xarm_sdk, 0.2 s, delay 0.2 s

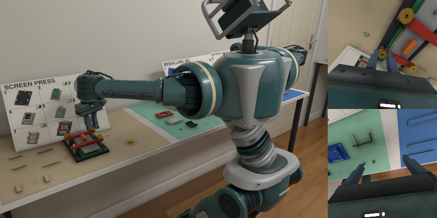R 417 -418 139, -1 1 -100, 0 -100 -1, 110. L 531 401 64, 0 0 -100, -27 96 0, 24. Base. Camera -516 714 564, 77 -52 -37, -57 -82 -2
right.set_servo_cartesian([417.3, -418.1, 139.2, -179.6, 0.5, 0.0])
right.set_gripper_position(850)
left.set_servo_cartesian([531.1, 400.7, 64.3, -179.7, 0.1, -164.3])
left.set_gripper_position(189)
base.move(0.0, 0.0, 0.0)

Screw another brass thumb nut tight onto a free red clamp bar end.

right.set_servo_cartesian([417.1, -418.0, 139.4, -179.6, 0.5, 0.0])
left.set_servo_cartesian([530.1, 400.6, 64.3, -180.2, 0.0, -217.0])
left.set_gripper_position(144)
base.move(0.0, -0.2, 0.0)
